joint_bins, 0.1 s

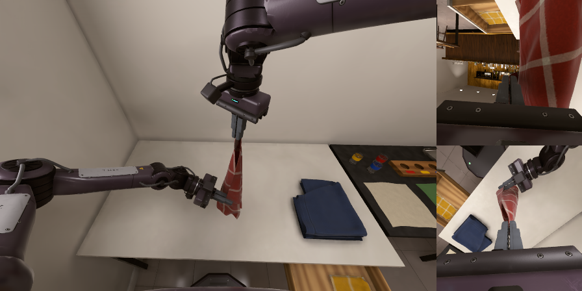R joints 153 12 -127 101 -58 56 -144, 445 -49 1372, 0 0 -100, 67 74 0, 2. L joints 73 41 -113 96 -9 41 48, 392 -40 1088, -28 -91 -31, 96 -29 0, 2. Torso joints 934. Base. Head 0 46. Camera 137 1 1646, 69 0 -72, 0 -100 0

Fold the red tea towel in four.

127 128 128 128 127 128 130 8 129 129 128 128 127 128 128 8 128 128 128 128 128 128
